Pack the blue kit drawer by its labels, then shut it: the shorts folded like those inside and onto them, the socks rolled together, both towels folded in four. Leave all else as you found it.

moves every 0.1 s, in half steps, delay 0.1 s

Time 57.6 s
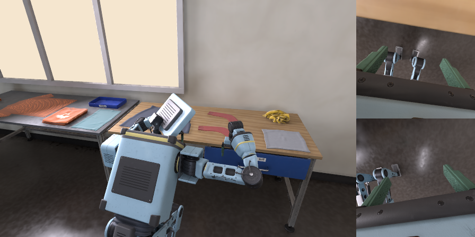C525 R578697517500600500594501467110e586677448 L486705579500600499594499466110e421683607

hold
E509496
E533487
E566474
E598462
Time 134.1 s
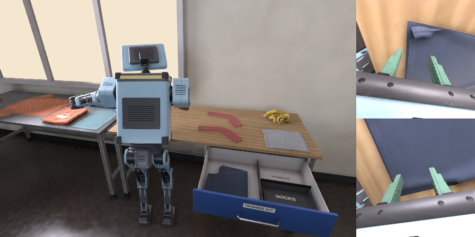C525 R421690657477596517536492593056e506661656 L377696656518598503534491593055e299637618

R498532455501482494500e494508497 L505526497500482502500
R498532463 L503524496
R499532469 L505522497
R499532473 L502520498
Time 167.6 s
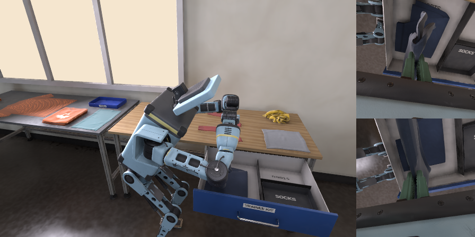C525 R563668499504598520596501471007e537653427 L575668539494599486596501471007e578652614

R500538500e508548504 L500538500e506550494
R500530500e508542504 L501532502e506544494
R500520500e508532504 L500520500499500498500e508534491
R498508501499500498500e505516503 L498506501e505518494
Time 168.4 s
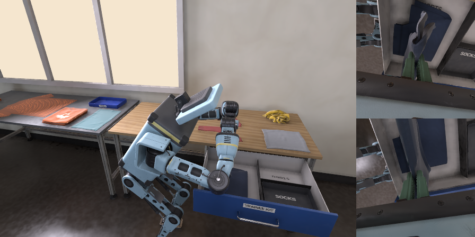C525 R563677499505598519596500472007e539665428 L575677539495599485596500471007e580665612

hold
R500500500
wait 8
L500500500
hold
hold
hold
hold
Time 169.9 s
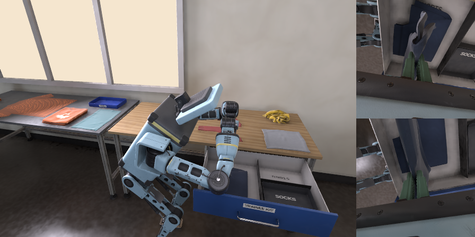C525 R563677499505598519596500472007e539665428 L575678539495599485596501471007e580666612

R496498501 L494498502
R490496501501500502500e498486492 L489498504501500502500e499486509
R482496503501500504500e496480489 L483496505501500504500e498480513
R478496505499500504500e497482490 L477496507503500503500e499480511
R477496507500498506500e497478490 L473496508504500505500e500478515
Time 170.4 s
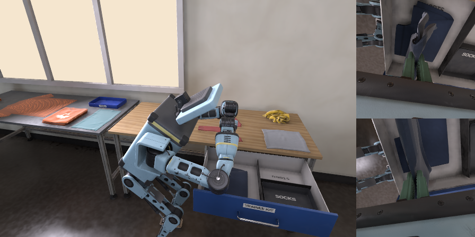C525 R561677500504598520596502472007e539663427 L573677540494599486596502471007e580663614

R473496508502498506500e496472487 L469496510502500506500e496472520
R471496509502498506500e495470485 L468496510500500506500e493470523
R469496510502498506500e494468487 L468498512502500506500e494472521
R470500511502498506500e495470489 L468500512502498506500e492470521
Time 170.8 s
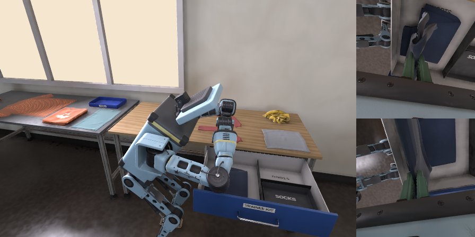C525 R555676502500598521596506473007e538657424 L566676541490599487596506471007e579657618

R471502509502498506500e495472489 L468502512502498506500e491474518
R474506510502498506500e496486495 L470506511502500508500e494488514
R476510510502498508500 L472510511502500508500
R480514508 L478512509502500506500
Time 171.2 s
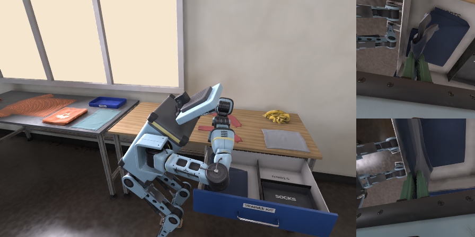C525 R549677504495597522596510475007e537652423 L559677544486598489596511473007e577653621

R487514506501498504500 L483514507502500506500
R493512504499498504500 L489514505
R498512501499500504500 L496514501501500502500
R504514499501500504500 L502514499501500504500
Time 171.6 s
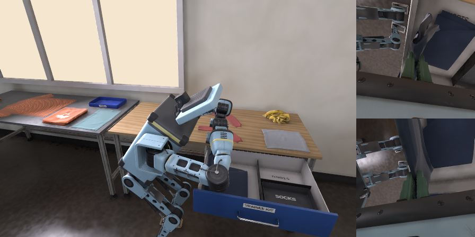C525 R546680506491597522596514476007e537654423 L556680546483598490595514473007e577654623

R506514498501500504500 L506514498501500504500
R508516498501500504500 L508516500501500504500
R510518497502500506500 L510518499502500506500
R513522496502500506500 L511522496502500506500
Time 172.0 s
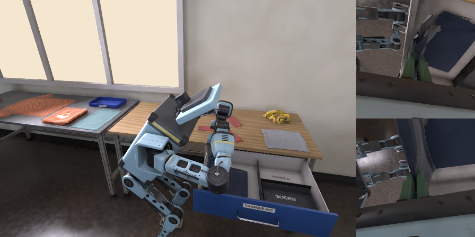C525 R547684505488597523596518477007e537658423 L557684545480597490595517474007e576657623

R515524495502500506500 L513524496502502506500
R518526497502500508500 L518526497502502506500
R518530497502500508500 L518530497502500508500
R519534494502498508500 L520534496501500510500
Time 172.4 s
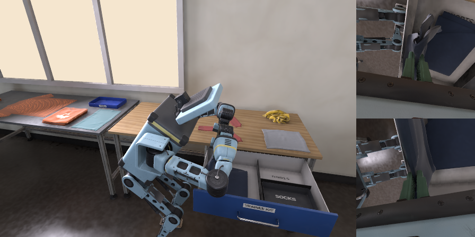C525 R551690504483595525595523477007e536663422 L560690544475596492594522473007e576662623

R523534493503498510500 L523536493501500510500
R527536494503500510500 L525536494503502510500
R527540494503500510500 L527538494503502510500
R527540492501498510500 L527538494503500510500
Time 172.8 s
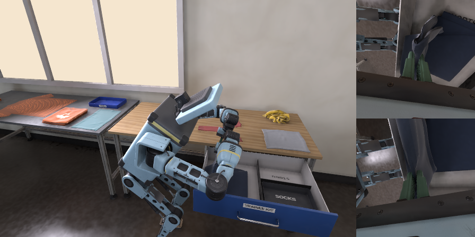C525 R556698503476593527593530479007e536669423 L566698543467594494592530473007e576667621

R527538494502498512500 L527538494503500510500
R529536493504500511500 L529538493503502510500
R529538491503500510500 L531538492504502511500
R529538491503500510500 L529538491504500511500e505512482
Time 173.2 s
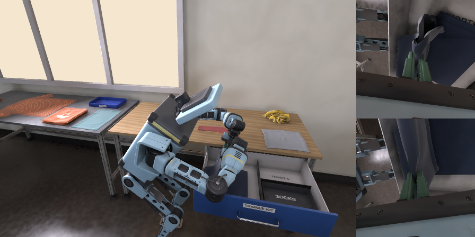C525 R562705501469591528590538480007e536672425 L571706542461592496589537473007e577670619

R529534493503500510500 L527536492503500510500
R518520497502498506500 L518520497
hold
hold
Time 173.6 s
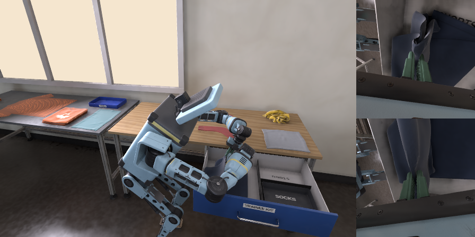C525 R567712500463588529588544481007e536676428 L577713540454589498586544474007e578673615

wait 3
L500500500
hold
L500498500
R497494499 L498492501499500503500
